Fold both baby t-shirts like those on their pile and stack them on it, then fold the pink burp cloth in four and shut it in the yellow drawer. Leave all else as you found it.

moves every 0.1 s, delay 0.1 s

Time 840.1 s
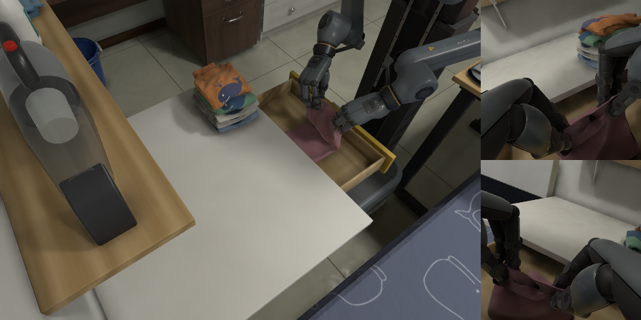C555 R559685423515592464427486434000t516537625i524551625m506554627r487548621e594618538 L572685405471592526587514548000t516464625i524449625m506448625r487452621e688612427

R483507491498500503500 L483508491498500503500
R484510492498500503500 L484510491498500503500
R484511492498500503500 L485511491498500503500
R485513492498500503500 L485513492497500503500
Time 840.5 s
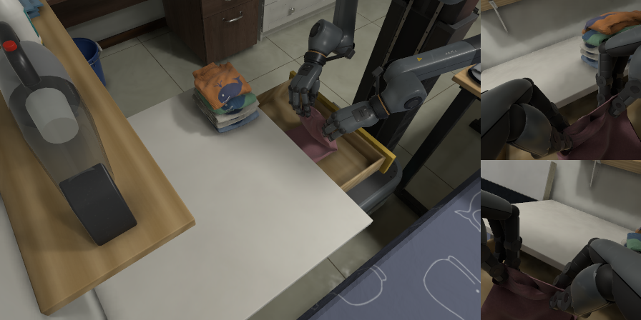C555 R552689419511592461428480434000t516537625i524551625m506554627r487548621e592622534 L564689401467591524586519547000t516464625i524449625m506448625r487452621e682618425

R486515492498500503500 L486515492497500503500
R488516494498500503500 L488516493497500503500
R489515495497500504500 L490516494497499504500
R491516496497501505500 L493516496497499504500
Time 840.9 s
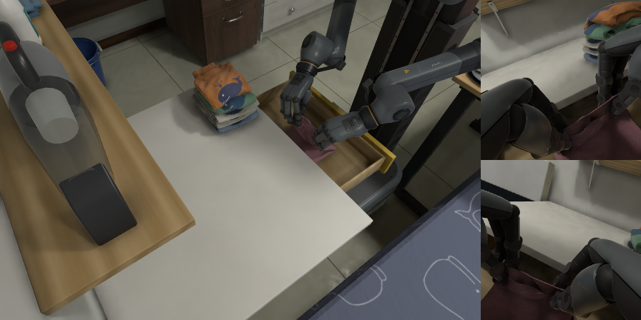C555 R546694416507591459428476434000t516537625i524551625m506554627r487548621e593626527 L559694398463591520585524546000t516464625i524449625m506448625r487452621e676623423

R493517497497501505500 L494517497497500504500
R494517497497500504500 L495517496497500504500
R494516498498500503500 L495516496497500504500
R494515498498500503500 L495515498498500503500
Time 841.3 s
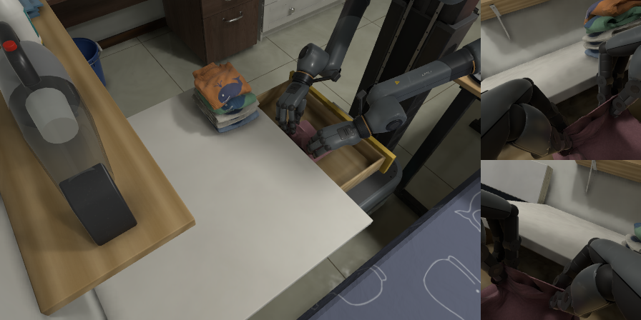C555 R543702414501589454430468436000t516537625i524551625m506554627r487548621e602627516 L555702396457589516583532545000t516464625i524449625m506448625r487452621e671625424

R495514499498500503500 L496513498498500502500
R496512498 L497512498499500502500
R497510498499500502500 L497511497499500502500
R496508498 L497509497499500501500
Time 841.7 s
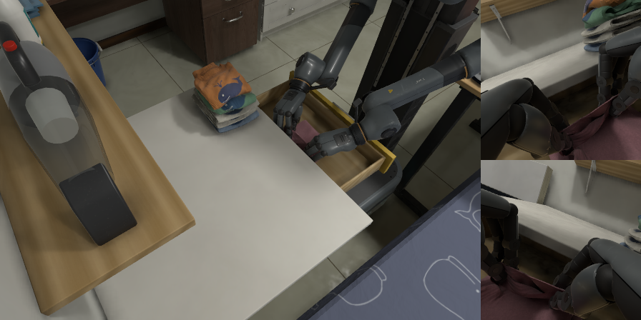C555 R540708413498588452432464437000t516537625i524551625m506554627r487548621e605628507 L553708395454587514582536544000t516464625i524449625m506448625r487452621e667627423

R496507498499500501500 L497507498499500501500
L498505499
R499502500 L500504499
Lm500509496
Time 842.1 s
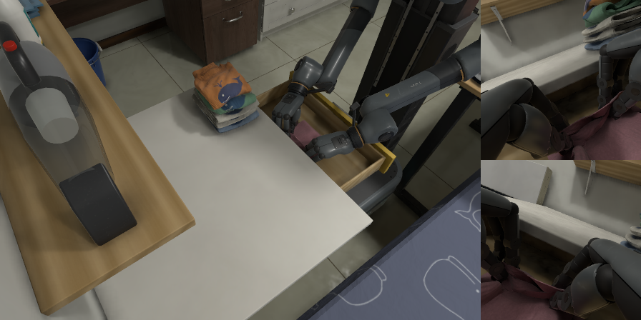C555 R539710412497587451432462437000t516537625i524551625m506554627r487548621e605628503 L552709394452587513581539544000t516464625i524449625m506448625r487452621e664629422

hold
Ri499483493m500489494 Lt504470488i499516493
R501499501t503522491i499488495m500492495r500503500e500500504 L502502501t503477491i499511495m500505496r500497500
R502498502t502513496i500496498m500495497r500504500e501499506 L504501501t501486496i500504498m500502498r500496500
R501497502t501500498i501507499m500504498r499510500e501499506 L504500501t501500498i501492500m500494499r499494499
R501497502t501505498i501506501m500499498r500504500e501499505 L503498501t501497499i500499499m500499500r500495500
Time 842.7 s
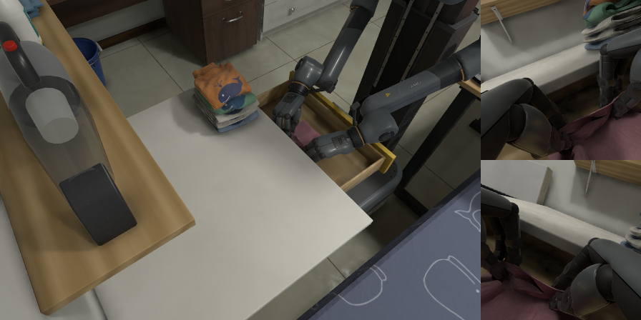C555 R540710412497587451432462437000t516536625i524550625m506554626r487550621e605628504 L553709394452587513581538544000t516463625i524447626m506447625r487450621e665628423

R502497502500500501500t501499499i501508499m500504499r499507500e502498504 L502497501499500501500t500503499i501494499m500494500r499492500
R501496501499500502500t501500499i500505498r500503500e503498502 L501496501498500502500t500502499i500497499m500497500r500495500
R501495501498500503500t501493499i501508498m500509499r499507500e505497500 L502496501498500502500t500508499i501492499m500492499r499491500
R501494501497500503500t500492500i501507500m500512500r499507500e506497499 L502495501498500503500t500508500i501493500m500493500r499492500
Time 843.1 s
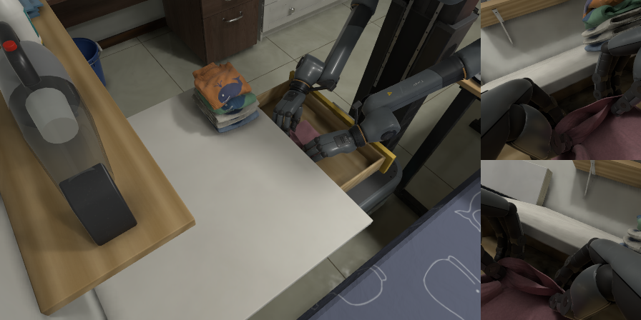C555 R541708413496587451433461437005t517537623i525559624m506557624r486558621e606628506 L553708395451586512581540544006t517464623i525441624m506441625r486442621e666628424

R500495500498500502500i500504501m500512500e501499503 L501496501m500495500
Rm500511501r500503500e496501507 Li500498501
Re493502509
R497498497e493502508
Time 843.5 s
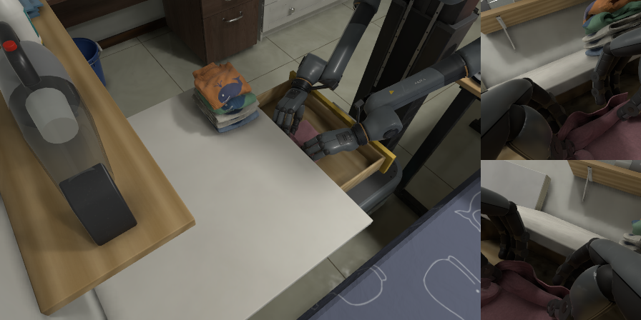C555 R541707414493585449434458438019t517529623i525565624m506564623r486565621e607627507 L554707395449585510580543543020t517471623i525434624m506435624r486435621e667627424

R497498497500500500500m500507502e493501507
Re494501506
hold
Re495501505
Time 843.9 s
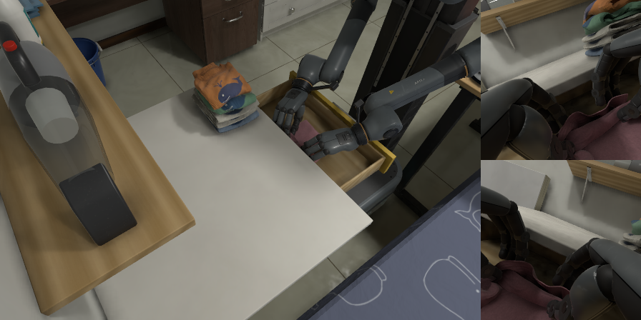C555 R541707414493585448434457439021t517529623i525565624m506566624r486565621e605627510 L554707395449585510580543543020t517472623i525435625m506435624r486434621e667627424

R497496497499500501500t500499500i500501500m500506501r500501500 L500498500499500501500t500501500i500499500m500499500r500499500
R498492498498500503500 L501495500497500503500
R499490499497499505500t500498500i500502500m500507501r500502500 L502493501497500505500t500502500i500499500m500498500r500499500
R501489500497499505500e500498509 L503491502497500505500i500499500r500499500
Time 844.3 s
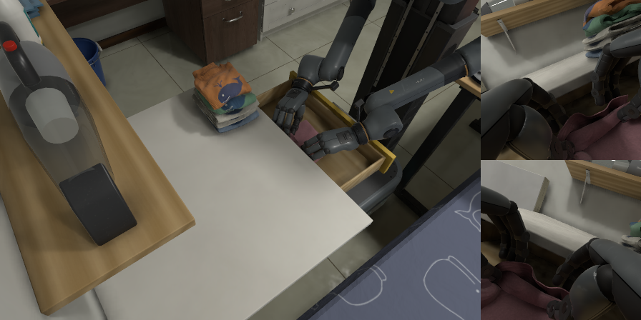C555 R541706414491584447434455440022t517528623i525566624m506567625r486566621e605627511 L554705395447584509579545542021t517472623i525434625m506434624r486434621e667627425

R502488502498500503500t500498500i500502500m500505500r500502500 L504490502498500503500t500502500i500498500m500498500r500498500
R503486504 L505487502
R504484506t500498500i500502500r500502500 L507484503t500502500i500498500m500498500r500498500
R506482508501500499500m500497500 L508481503
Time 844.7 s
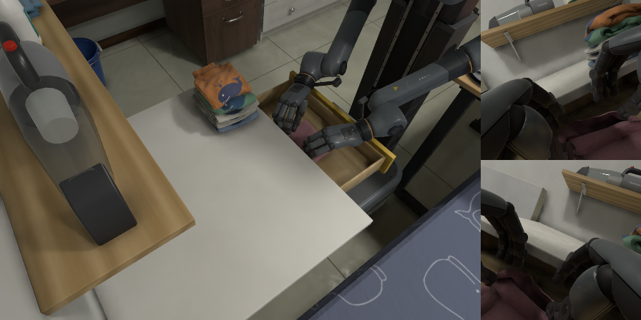C555 R542701415487582444437450441028t517526623i525568624m506574625r486568621e606625514 L556701396443582506577550540025t517474623i525432625m506432624r486432621e670625427

R506480509501500498500t500498500i500502500r500502500 L510480503501500498500t500502500i500498500m500498500r500498500
R506479509502500497500 L511479502502500497500
R505480509503500496500t500498500i500502500r500502500 L510480502503500497500t500502500i500498500m500498500r500498500
R504483508503500496500 L509483501503500496500
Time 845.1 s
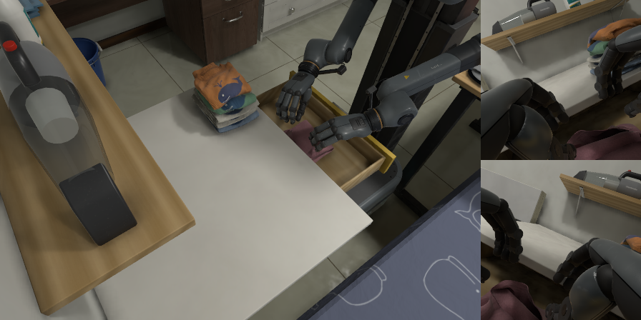C555 R544693418488583446436452440030t517525623i526570624m506571625r485570621e612621519 L559693397445583507577548541029t517476623i526430625m506430624r485430621e677620429

R503488505502499497500 L506488501503500497500
R501494502 L502494500
hold
L500500500
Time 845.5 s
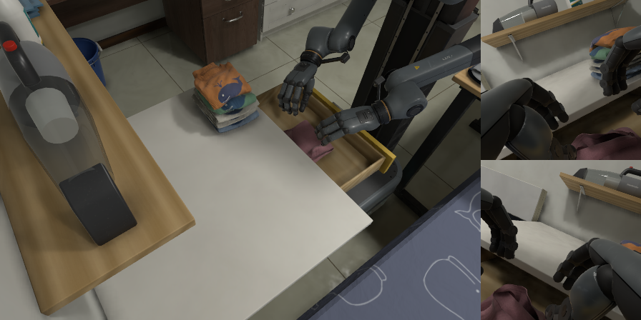C555 R546687421493586449434457438032t517523623i526571624m506571625r485571621e614618522 L563687397448585510579543543032t516477623i526429625m506429624r485429621e681617429

hold
Lt503499501i500497500
Lt525488499i502482500m500489503r500496501
Lt546468488i504459494m500467503r498480502
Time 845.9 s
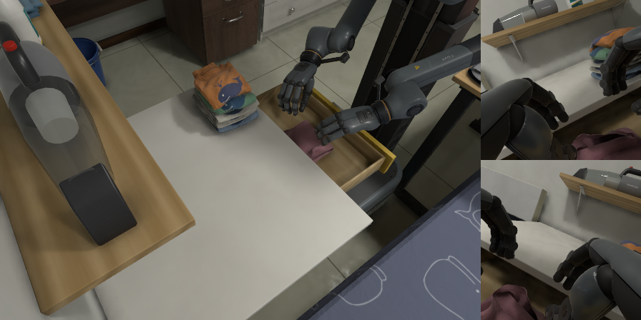C555 R546687421493585449434457438032t517523623i526571624m506571625r485571621e614618522 L563687397448585510579543543032t517477623i526429625m506429624r485429621e681617429

Lt548449471i506442479m500437490r496457497
Lt524440459i505454477m500441481r495446485
Lt496450463i503473480m500462481r495455479
Li501488489r497472480
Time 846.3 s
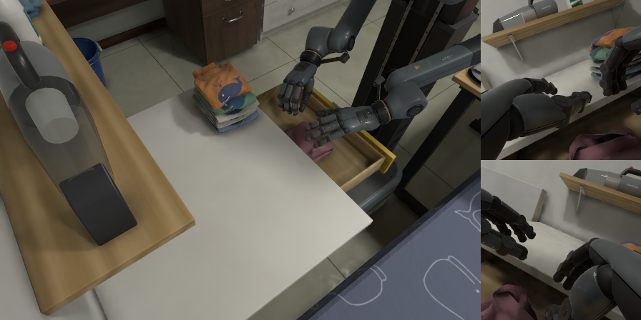C555 R546687421493585449434457438032t517523623i526571624m506571625r485571621e614618522 L563687398448585510579543543042t575428597i532370609m506368619r481385618e681617429

Lt488487491i501494493m500490491
Lt493495497m500493492r499494494
Rt503501501i500503501m500501500 Lt498499499m500495494r500497497
Rt526513499i501514501m500512502r500504501 Li500501500
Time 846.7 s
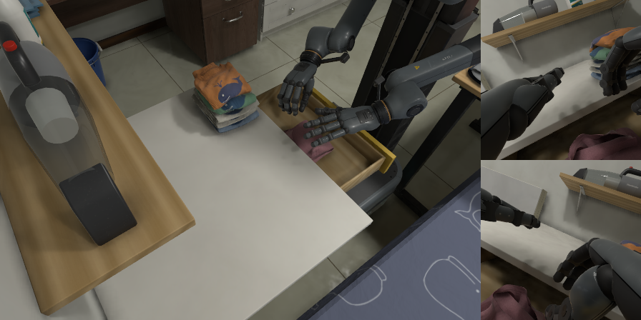C555 R546687421493585449434457438032t517523623i526571624m506571625r485571621e614618522 L563687397448585510579543543027t560398574i533359599m506349604r478357598e681617429

Rt547533487i504542493m500532504r498522502 Lt499499500
Rt547551470i506559479m500560492r496544496 Li500497496
Rt522559458i506551473m500561480r495555484
Rt493550463i503525483r496543480 Lt499500500
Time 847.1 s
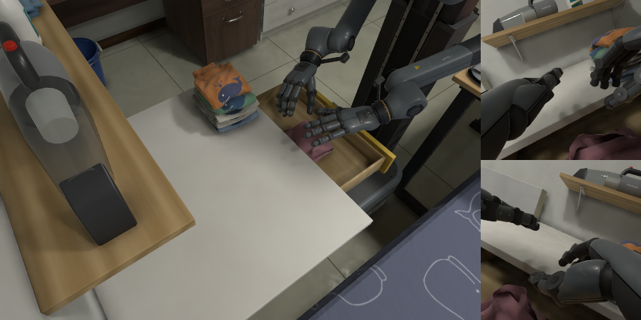C555 R546687421493585449434457438038t556544618i529601623m506595629r484586624e614618522 L563687397448585510579543543026t560397574i533362602m506347601r478356597e681617429

Ri501509492m500517487
Rt489512493i501505495m500508492r499510492
Rt495504498m500507493r499508492
R502501502501500499500 L501500501500500498500i500501500
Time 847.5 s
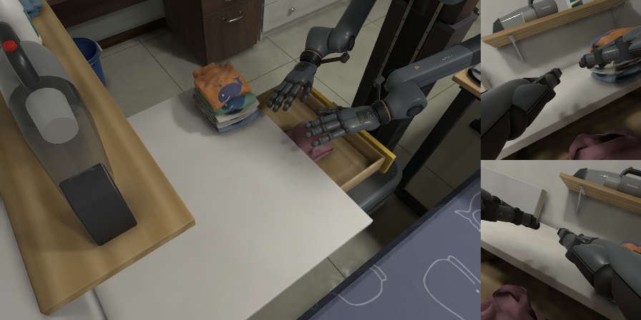C555 R546687421493585449434457438026t560602575i533641599m506648607r479639603e614618522 L563687397448585510579543543027t558397574i533360600m506347601r478356597e681617429

R504502505503499498500m500502497 L504501502500501496500i500497496
R506502507505498498500 L507501504500502494500
R508504510507498497500t501500500 L509502506500503493500
R510505511508497497500t501500500 L510503507501503491500
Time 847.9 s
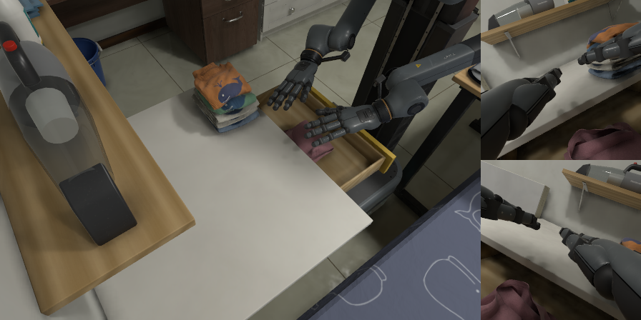C555 R547688422495587451434460436028t559603574i533643597m506652602r478644597e615617523 L564687398452587511581540542026t558397574i533361601m506347601r478356597e682617429

R510506512510496496500t499500500 L511504507501504489500i500501500
R510507513511496496500 L511505507500505488500i500497496
R509508512512495496500e498499505 L510507506499505488500
R508509511513494496500e491503508 L508508505499506487500
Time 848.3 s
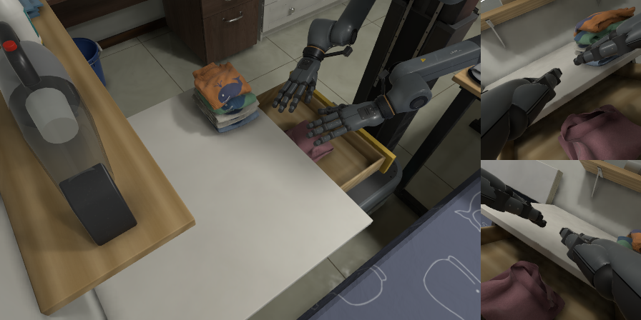C555 R552690428502594465436474428028t558603574i533643597m506653601r478644597e617615524 L570689401468594514589525537026t558397574i533362602m506347601r478356597e685615425

R505509511514494497500e484506510 L506509505499506486500
R504510511514494497500e482507509 L506510504499507486500
R504511509514493497500 L505512503498507486500i500501500
R504512508513493498500 L504514502498507486500i500497496
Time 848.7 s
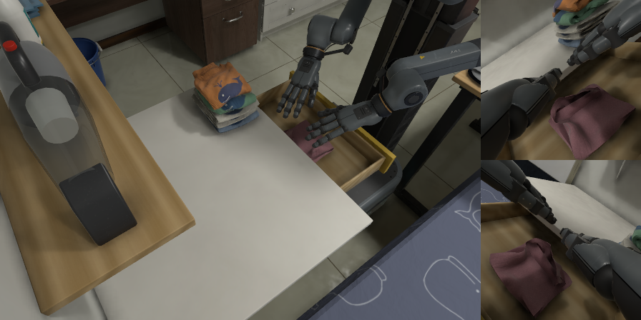C555 R555695434509598485442493419028t558603574i533643597m506653601r478644597e611617528 L574694404489598514596507528027t558397574i533360600m506347601r478356597e685618419

R503514506512494498500 L503515503498506488500
R503516503510496498500 L503516503498504490500
R503518501508497499500e485509496 L502519503498503492500
R502520501507498500500e482509499 L501520503498502494500
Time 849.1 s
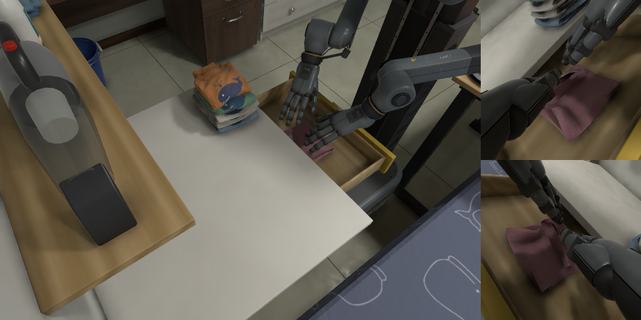C555 R556701437513599504449510415028t558603574i533643597m506653601r478644597e606621526 L576700404508599511597490520027t558397574i533360600m506347601r478356597e680622414

R500520501505498500500e488508496 L500520503498502495500i500501500
R501516500503499500500e495505494 L500516502499501497500
Re498502497 Li500497496
R501501500500500500500
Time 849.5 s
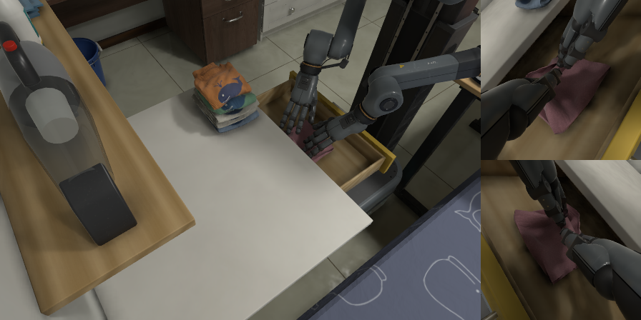C555 R557709438513598512451517414028t558603574i533643597m506653601r478644597e601624525 L576708405516598508597483518026t558397574i533362603m506347601r478356597e675625414

L500500500
R500500500
hold
R501500501 L500500500
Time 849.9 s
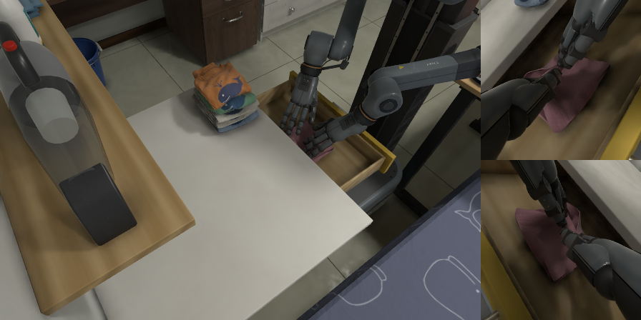C555 R557709438513598512451517414028t558603574i533643597m506653601r478644597e601624525 L576709405516598508597483518027t558397574i533360601m506347601r478356597e675625414

R506501502 L501501501
R508502503 L502502502
R505504503 L502504501
R502505502 L501504500
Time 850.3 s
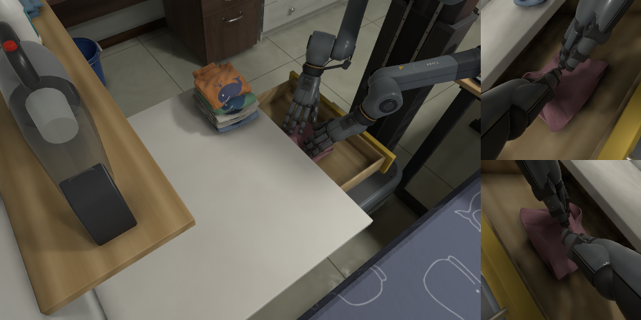C555 R559710439513598512451517414028t558603574i533643597m506653601r478644597e602623525 L577709406516598508597483518027t558397574i533360601m506347601r478356597e675625415

R500504500 L499504500
R498503498 L498503499
R497501498 L497501498
R496500497 L496500497
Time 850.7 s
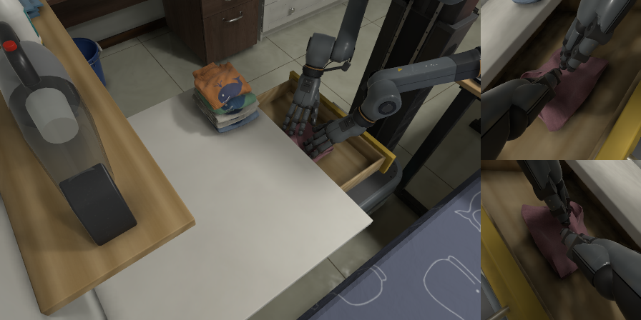C555 R559712439513598512451517414028t558603574i533643597m506653601r478644597e602623525 L577711405516598508597483518027t558397574i533360601m506347601r478356597e675625415

R495500496 L496500497
R494501496 L495501496
R494500496 L493500495
R494500496 L493500495
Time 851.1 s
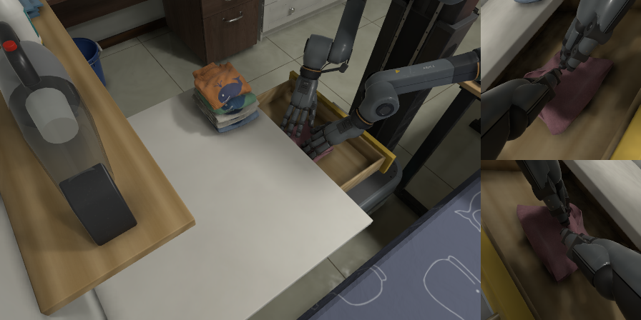C555 R557712437513598512451517414028t558603574i533643597m506653601r478644597e601624524 L574711404516598508597483518027t558397574i533360600m506347601r478356597e673626413

R494500495 L494500496
R494500495 L494500496
R493500495e491504498 L493500495
R493500495e489504500 L493501495
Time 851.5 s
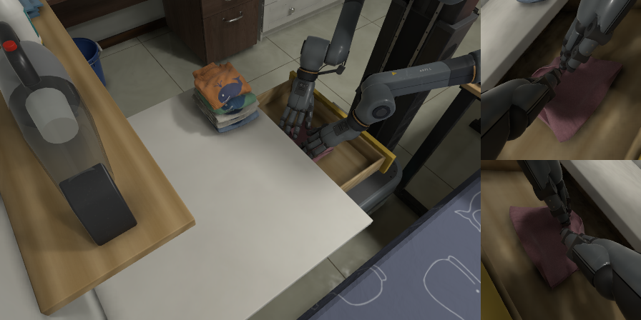C555 R554712435513598512451517414028t558603574i533643597m506653601r478644597e598626522 L572711402516598508597483518027t558397574i533360600m506347601r478356597e671628412

R494501496 L493501495
R494500496 L494500496
R494500496e490503499 L495500496
R495500496e488503500 L495500496i500501500
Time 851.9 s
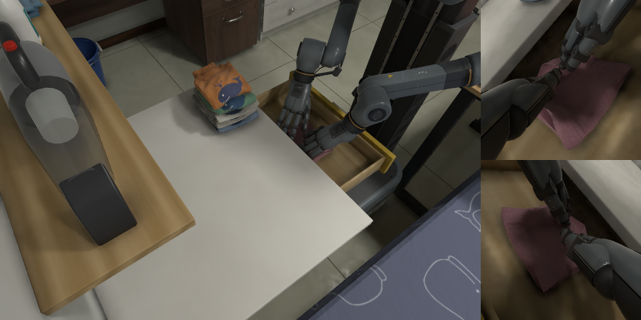C555 R552712434513598512451517414028t558603574i533643597m506653601r478644597e595628521 L569711400516598508597483518027t558397574i533360600m506347601r478356597e668629410

R495500496 L494500496i500497496
R495500497 L495500497
R496500497 L497500497
R497500498 L498500498
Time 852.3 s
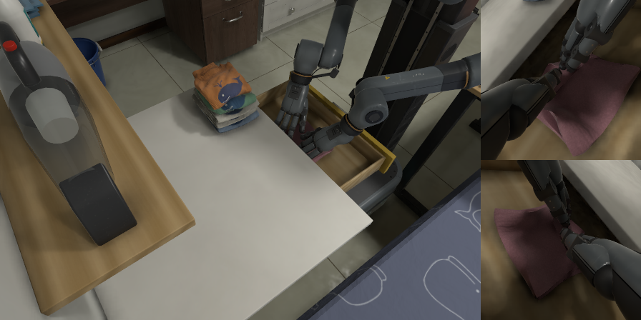C555 R549712432513598512451517414028t558603574i533643597m506653601r478644597e591629521 L567711399516598508597483518026t558397574i533361601m506347601r478356597e666630409

hold
Li500501500
Li500497496
hold
R501498500 L500498500
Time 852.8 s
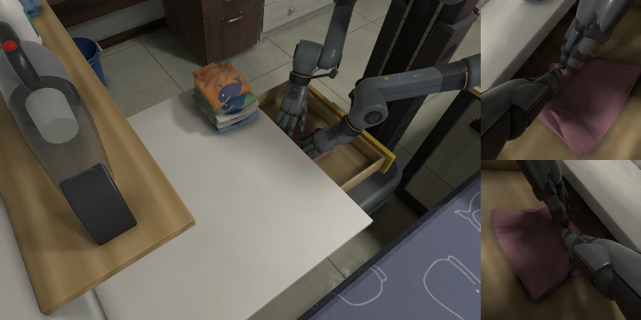C555 R549712432513598512451517414028t558603574i533643597m506653601r478644597e591629521 L566711398516598508597483518026t558397574i533361601m506347601r478356597e666630409

R500495500 L500495500
R501492501 L501492501
R503491503 L504491503i500501500
R507492505 L507492505i500497496
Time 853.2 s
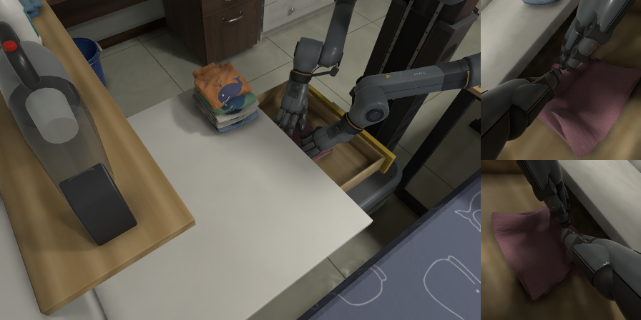C555 R549710432513598512451517414028t558603574i533643597m506653601r478644597e591629521 L566709398515598508597483518027t558397574i533360600m506347601r478356597e667630409

R509494506 L511495509
R511498507 L513498511
R512501507 L514501512
R512505507 L512504511i500501500
